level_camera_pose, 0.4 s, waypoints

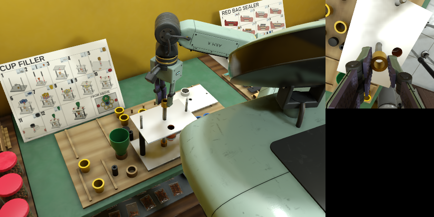R 18 614 723, 0 100 0, 79 0 -62, 22. Base. Camera 864, 1 67 74, 100 -2 0
R504654431500600500579500438022 B500500500

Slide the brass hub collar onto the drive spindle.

R504656431500600500579500438000
